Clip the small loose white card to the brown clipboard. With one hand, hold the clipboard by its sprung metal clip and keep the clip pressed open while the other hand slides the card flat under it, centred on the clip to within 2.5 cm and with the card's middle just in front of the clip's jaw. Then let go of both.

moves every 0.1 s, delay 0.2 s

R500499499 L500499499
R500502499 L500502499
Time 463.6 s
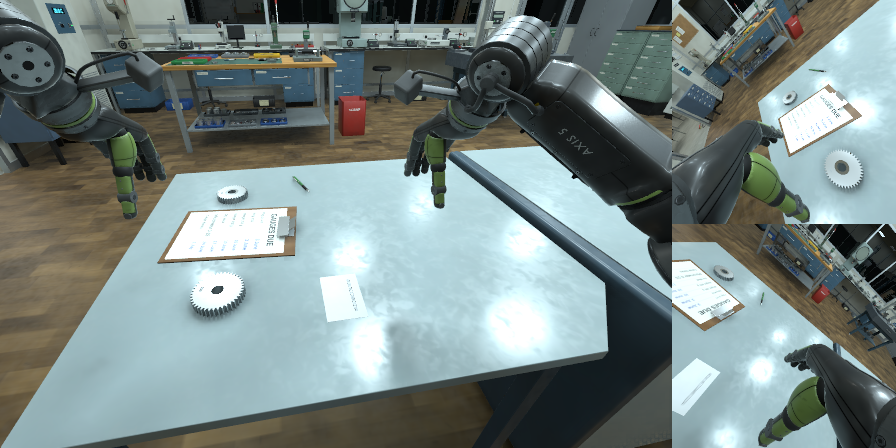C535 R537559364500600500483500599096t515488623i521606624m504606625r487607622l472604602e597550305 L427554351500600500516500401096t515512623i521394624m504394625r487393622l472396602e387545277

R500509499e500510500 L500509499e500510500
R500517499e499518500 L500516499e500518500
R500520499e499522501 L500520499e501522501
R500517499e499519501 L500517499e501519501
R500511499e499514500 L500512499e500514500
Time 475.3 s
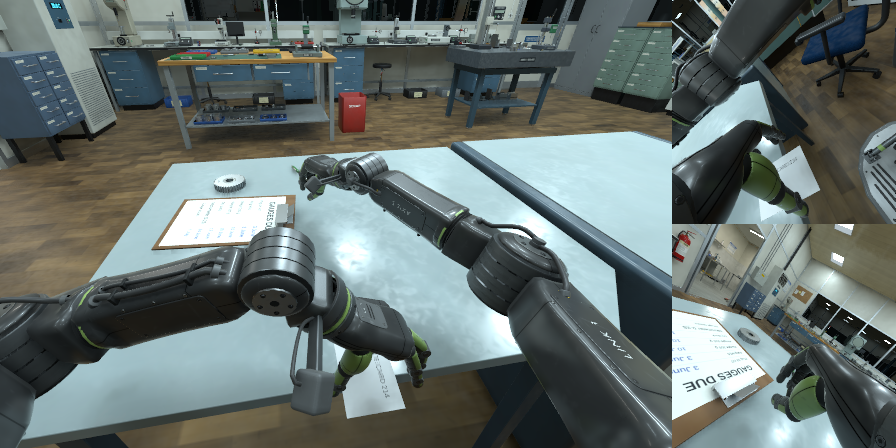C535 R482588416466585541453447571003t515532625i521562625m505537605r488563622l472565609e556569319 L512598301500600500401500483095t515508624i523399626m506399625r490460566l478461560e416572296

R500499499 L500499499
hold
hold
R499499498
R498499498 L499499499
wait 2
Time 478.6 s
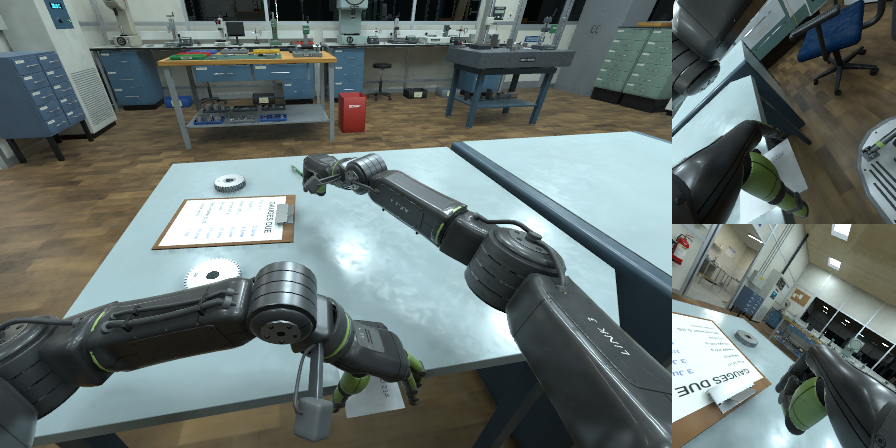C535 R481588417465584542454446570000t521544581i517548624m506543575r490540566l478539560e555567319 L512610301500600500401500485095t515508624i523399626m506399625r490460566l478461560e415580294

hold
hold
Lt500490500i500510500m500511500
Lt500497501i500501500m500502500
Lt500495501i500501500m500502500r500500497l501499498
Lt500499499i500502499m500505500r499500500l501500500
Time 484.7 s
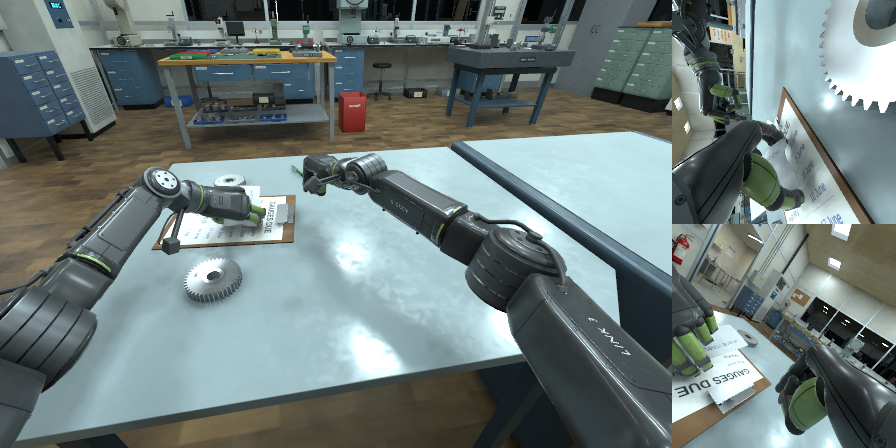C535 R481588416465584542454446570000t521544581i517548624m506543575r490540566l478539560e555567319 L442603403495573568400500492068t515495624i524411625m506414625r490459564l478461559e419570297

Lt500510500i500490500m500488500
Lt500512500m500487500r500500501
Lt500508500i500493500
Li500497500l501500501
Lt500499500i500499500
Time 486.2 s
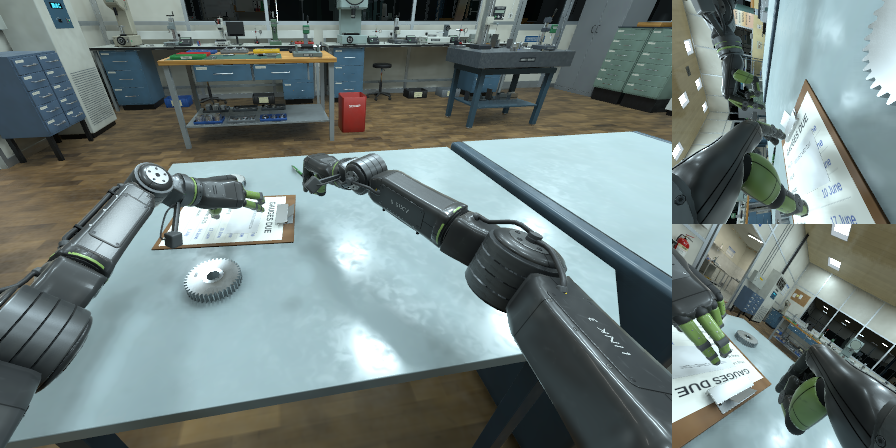C535 R481588416465584542454446570000t521544581i517548624m506543575r490540566l478539560e555567319 L440597407497574567404517477093t515507624i524399625m506399625r490460566l479461560e418570297

R484509496498500498500 L491491511501481478500
R477516495498500498500 L491491511501482478500
R478521495498500498500 L491492511501482479500e499505499
R485522497 L492492511501481479500
R494518498499500499500 L492492510501481479500
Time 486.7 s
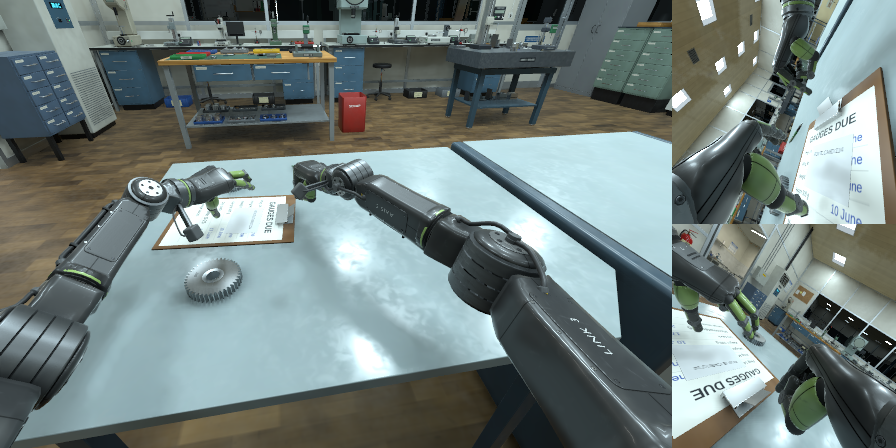C535 R475593415467586539453449572000t521544581i517548624m506543575r490540566l478539560e550568319 L436593413505573568433553448093t515507624i524399625m506399625r490460566l479461560e416575295

R501515498 L494496509500484481500
R504512498 L496500506500489487500
R504513498i500498500 L498506504501493492500
R506517499i500498500e500503500 L499513501
R506518501499501499500i500498499e499501499 L501514500
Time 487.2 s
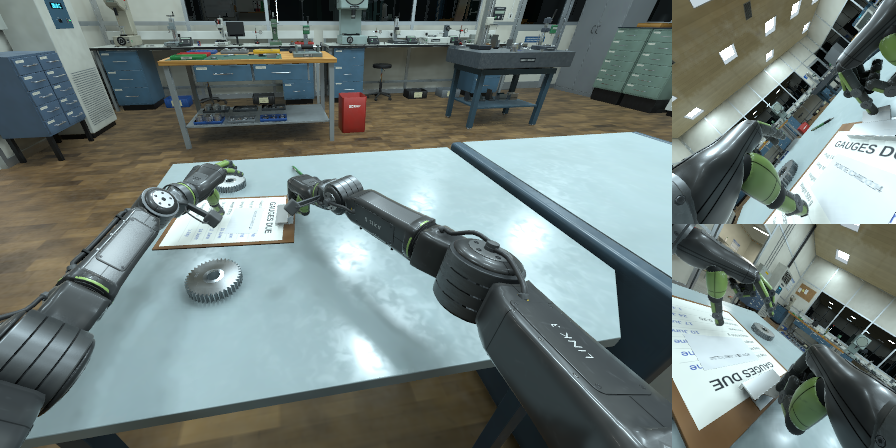C535 R472601415467586539452450572000t521544581i517550625m506543575r490540566l478539560e545571319 L432592419509571570470569434093t515507624i524399625m506399625r490460566l479461560e417577295

R506515501i501495499e500500499
R505512500i501494498e499503500 L501502500t500501500
hold
Ri501493498
Ri501492497
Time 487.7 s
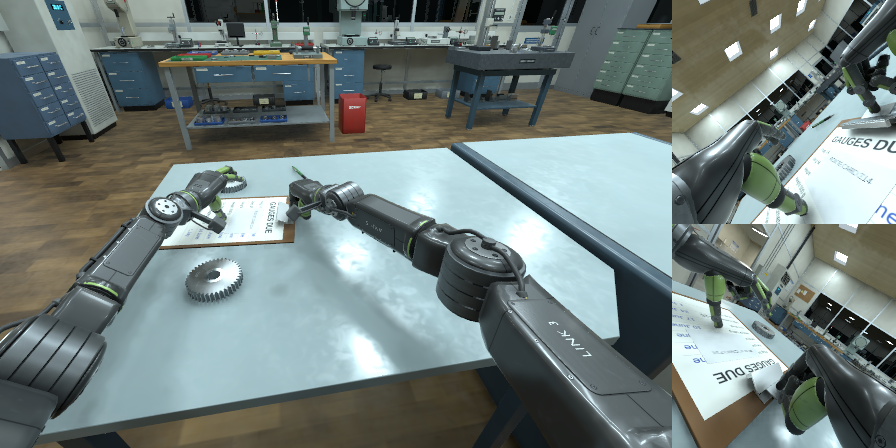C534 R472603416467586540453449572000t521544581i517552626m506543575r490540566l478539560e545570319 L432595420510570570472570434092t515506624i524399625m506399625r490460566l479461560e419579296

Ri501494498 L501502500t501502500
Ri501493498 L507502499
L513502498500500500500
Ri501492497 L516502499
Ri501491497 L517501500t503503499
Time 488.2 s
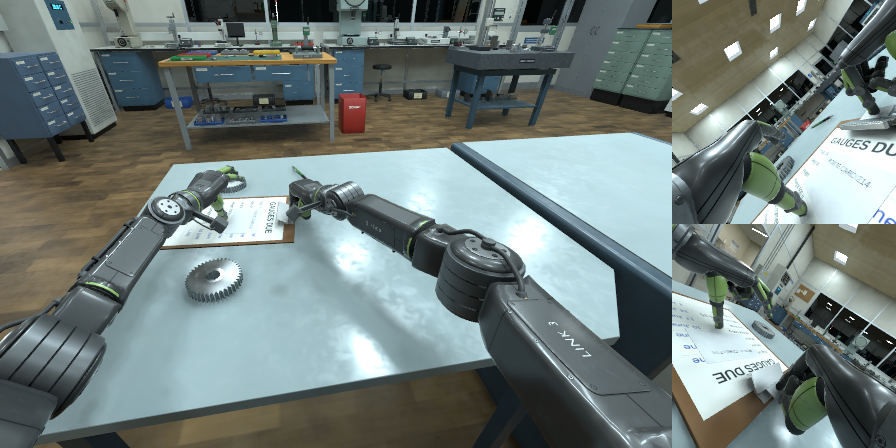C534 R472604416467586540453449572000t521544581i517551626m506543575r490540566l478539560e545570319 L433595420509570570472570434092t513506625i524399625m506399625r490460566l479461560e419580296

Ri501492497 L520501502
Ri501492497 L521501503t504504499
Ri501493497 L522502503
Ri501492497 L522502502t504503500
L518502502t505503500
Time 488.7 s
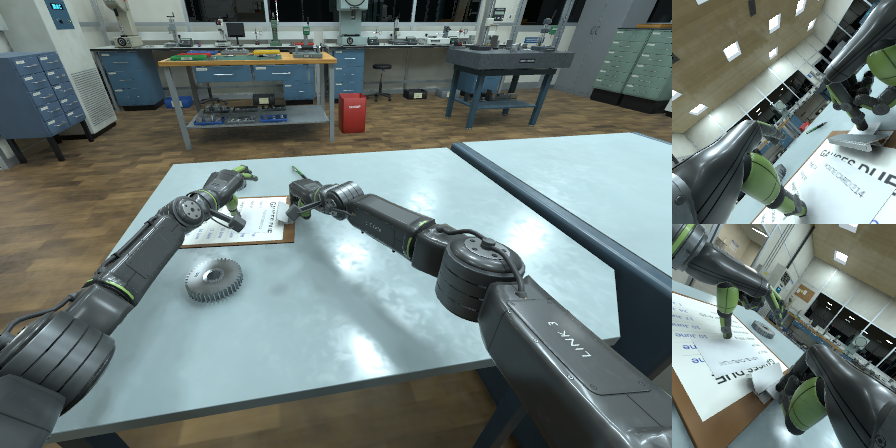C534 R472604416467586540453449572000t521544581i517549625m506543575r490540566l478539560e545570319 L442595421509570570472570434093t513507624i524399625m506399625r490460566l479461560e421579297

L513502502
L510502501
L510502501t506503500
hold
Ri501492497
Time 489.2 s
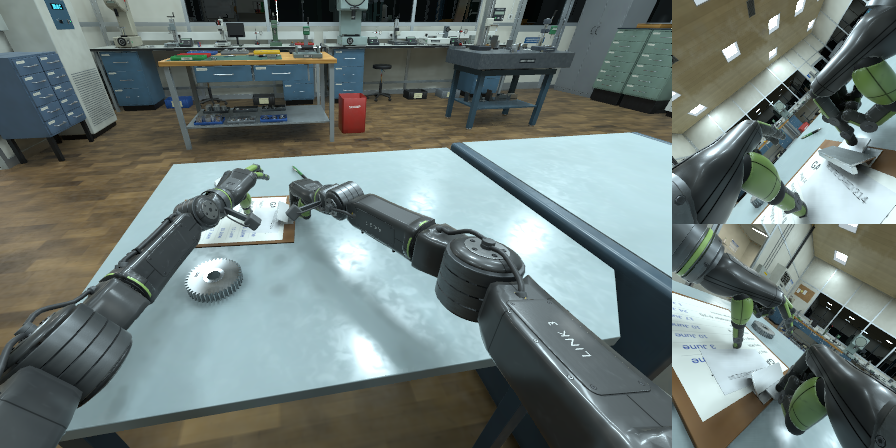C534 R472604416467586540453449572000t521544581i517549625m506543575r490540566l478539560e545570319 L449595422509571570472570434094t514508624i524399625m506399625r490460566l479461560e426578298

hold
L502503499
L502501499t505502500
Ri501491497 L500494499
R504510499 L498485498e490493499
R504507498 L495478495499500500500t504500500e483489498
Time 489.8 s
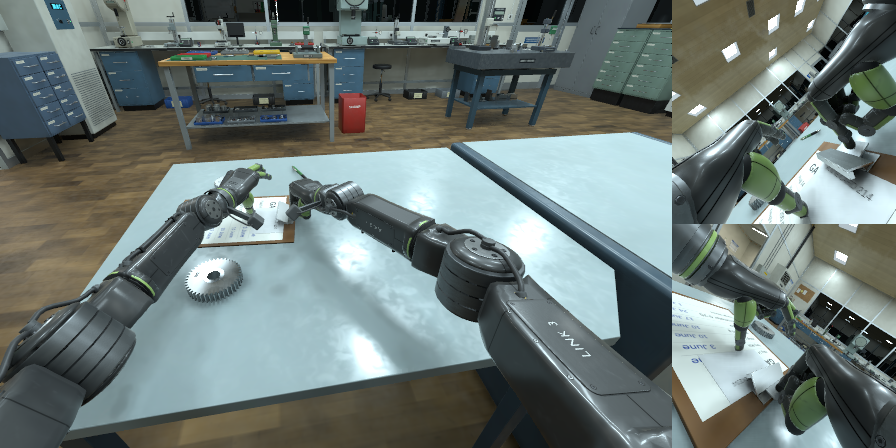C534 R472604416467586539453449572000t521544581i517549625m506543575r490540566l478539560e545570319 L450595422509571570472569434095t515509624i524399625m506399625r490460566l479461560e427578298

R503503498 L493477489497500500500t501499500
R502500499 L488476478493500501500t497498500
R502498499 L484475467489500501500t496498500
R502497498 L482474461487500501500t496499500
R503496498 L484475461487500501500
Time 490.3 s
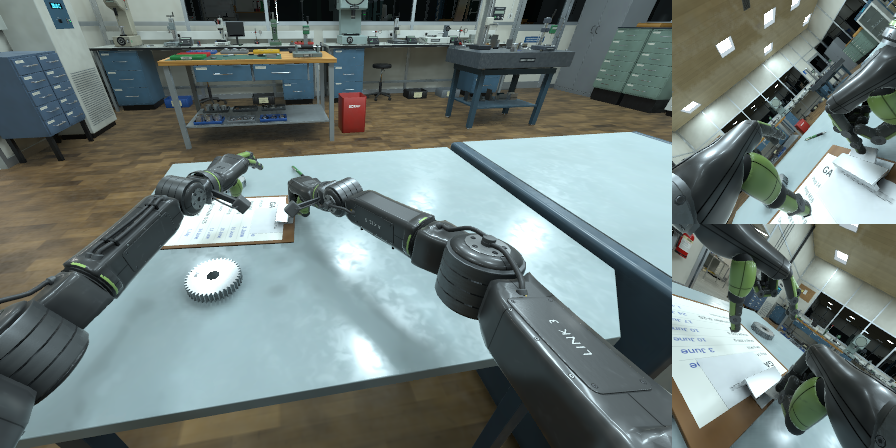C535 R471601415467586539452449572000t521544581i517548625m506543575r490540566l478539560e545568319 L444582413508577563471562427094t517508624i524399625m506399625r490460566l479461560e411574294

R500490498i501495498 L487477466489500501500
R500487498i500499500 L489482472491501501500
R501482496i500502501 L494489483494501501500
R506476494499500499500i499505502
R517473486496500497500
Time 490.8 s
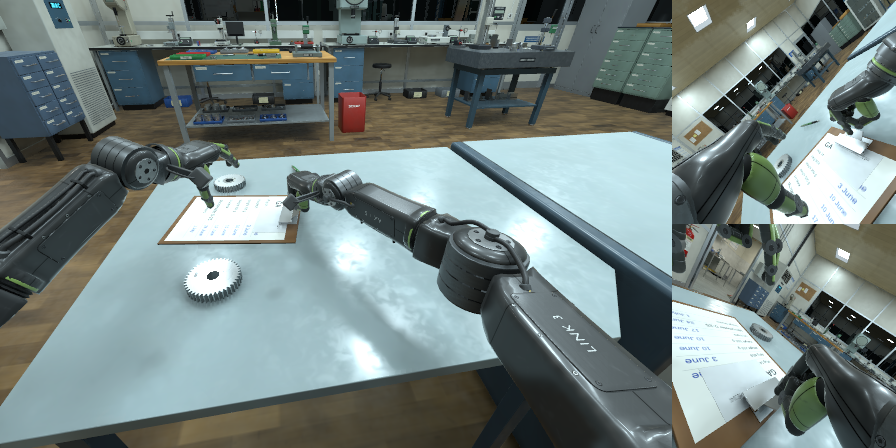C535 R472598415468587538452450573000t521543580i518543623m506543575r490540566l478539560e545566319 L437573397507587549470549418094t515508624i524399625m506399625r490460566l479461560e399569288

R528471477494500495500
R535471472492500494500 L501498499
R534473470492500494500
R528478474493499495500
R522484481494499495500
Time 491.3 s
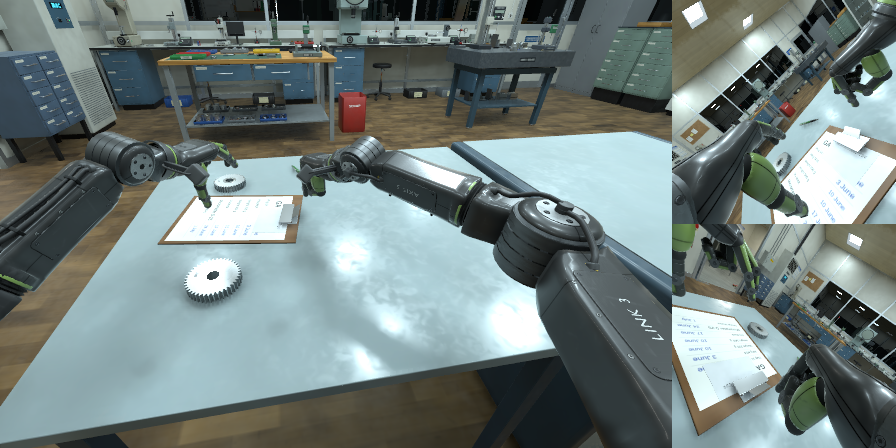C535 R486583403476593529449462577000t521544581i517548624m506543575r490540566l478539560e566554318 L437573397506587548470548417094t515508624i524399625m506399625r490460566l479461560e398568287

R512490489
hold
R500499499499500500500
hold
hold
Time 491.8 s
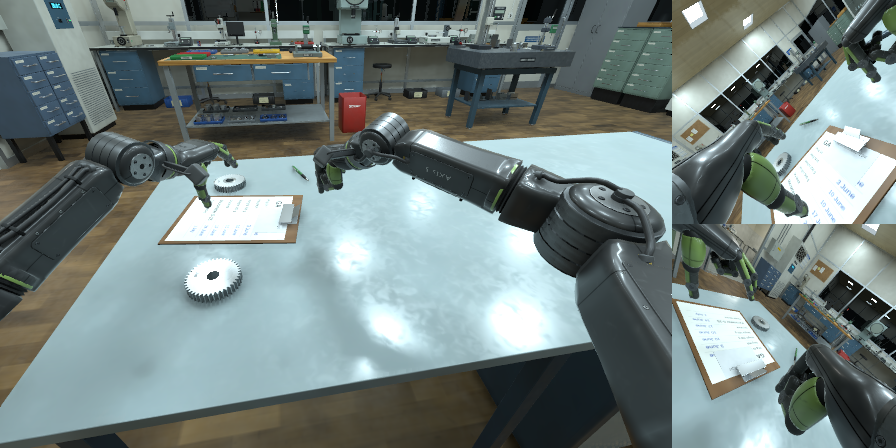C535 R492578398480595524447469579000t521544581i517548624m506543575r490540566l478539560e571550317 L437573397506587548470548417094t515508624i524399625m506399625r490460566l479461560e398568287

hold
hold
hold
hold
hold
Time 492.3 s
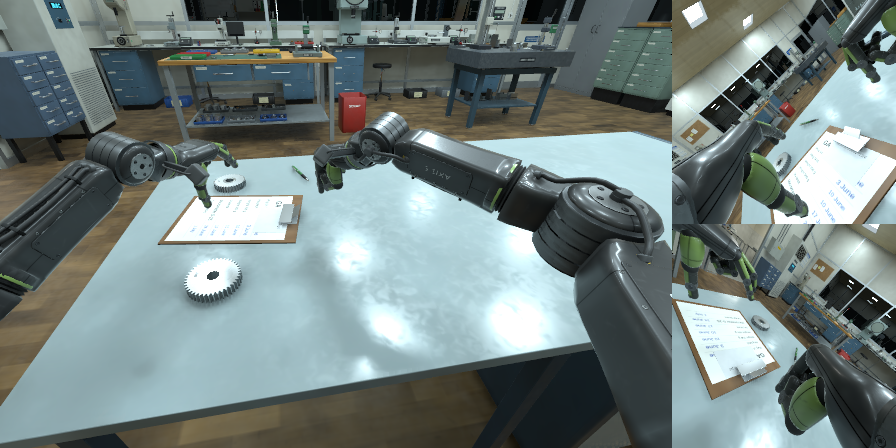C535 R492578398480595524447469579000t521544581i517548624m506543575r490540566l478539560e571550317 L437573397506587548470548417094t515508624i524399625m506399625r490460566l479461560e398568287

hold
hold
hold
hold
hold
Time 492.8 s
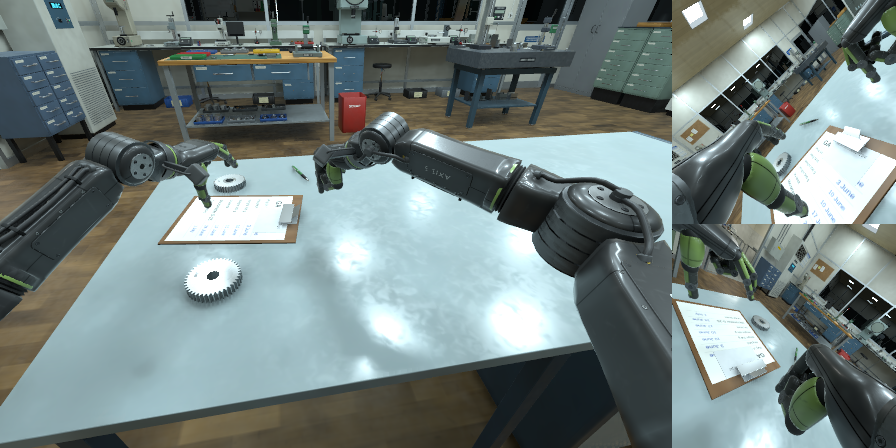C535 R492579398480595524447469579000t521544581i517548624m506543575r490540566l478539560e571550317 L437573397506587548470548417094t515508624i524399625m506399625r490460566l479461560e398568287

done
